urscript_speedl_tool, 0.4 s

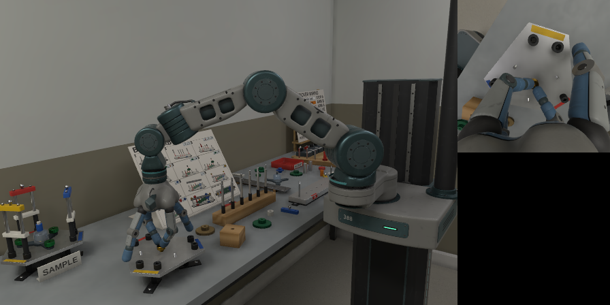R -190 407 837, 0 100 0, -76 0 65, 3, tips 0 -12 155, 100 0 155, 0 11 155, -100 0 155. Base. Camera 492, -1 22 98, 100 4 0

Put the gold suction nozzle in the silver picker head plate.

speedl(in_tool([-0.001, 0.001, 0.012, 0.00, 0.00, 0.00]), a=5)
rq_move(255)
set_thumb([0.000, 0.000, 0.000])
set_index([-0.004, 0.000, 0.000])
set_middle([0.000, 0.000, 0.000])
set_ring([0.004, 0.000, 0.000])
set_base([0.000, 0.000, 0.000])
